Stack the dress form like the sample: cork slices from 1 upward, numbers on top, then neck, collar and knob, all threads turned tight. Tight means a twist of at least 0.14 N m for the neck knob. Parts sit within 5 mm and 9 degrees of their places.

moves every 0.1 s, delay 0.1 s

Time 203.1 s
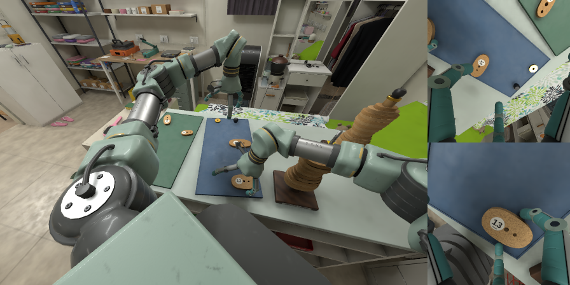C545 R527629324479598501598521494125t500388626i541524646m455527646e587555274 L516588391500600500412500547136t500612626i550471647m449471647e455547360 E543545

Ri495497500m508495500
Ri491497500m511496499
Ri487496499m514496499
Ri483497498m516497498
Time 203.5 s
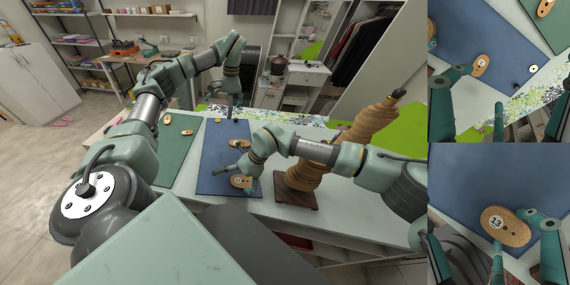C545 R527629324479598501598521494115t500388626i538520647m463519647e587555274 L516588391500600500412500547136t500612626i550471647m449471647e455547360 E543545

Ri480497497m518499497
Ri477497495m520500495
hold
hold
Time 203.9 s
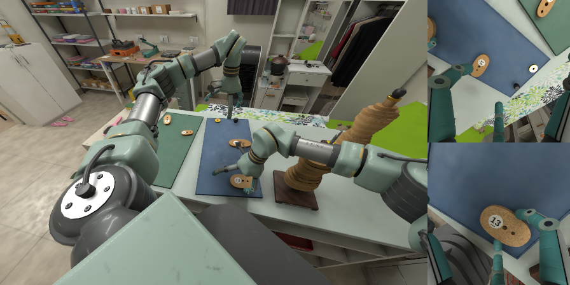C545 R527629324479598502598521494114t500388626i538520647m463519648e587555274 L516588391500600500412500547136t500612626i550471647m449471647e455547360 E543545

R500493498
R500484498
R501468498
R503454498
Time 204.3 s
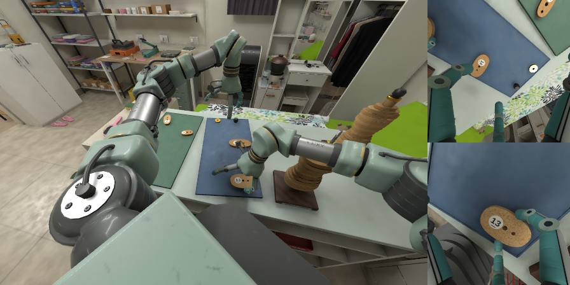C545 R527627324479598502598521494115t500388626i537520647m463521647e588554274 L516588391500600500412500547136t500612626i550471647m449471647e455547360 E543545

R507438498500501500500
R510427498500502500500
R513421498500503500500e504453489
R516419498500504500500e503454487
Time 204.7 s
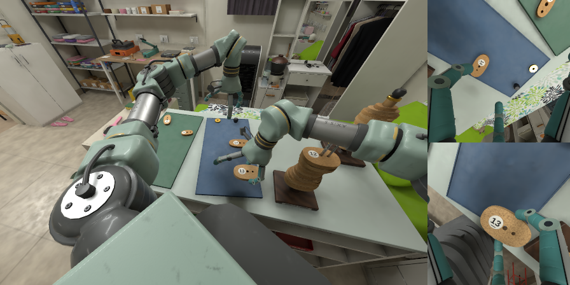C545 R529607324479598502597521493115t500388626i537520647m463521647e589541272 L516588391500600500412500547136t500612626i550471647m449471647e455547360 E543545

R520420499500505500500
R524420499500505500500
R528422498499504500500
R531424496499504500500
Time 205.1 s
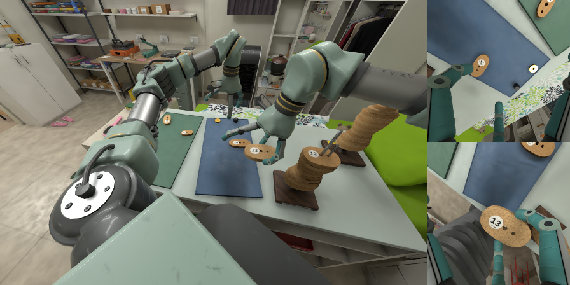C545 R535579324479598503597521488115t500388626i537520647m463521647e591524266 L516588391500600500412500547136t500612626i550471647m449471647e455546360 E543545

R537427494500504500500
R543432492500505500500
R553443488500505500500
R560457486500504500500
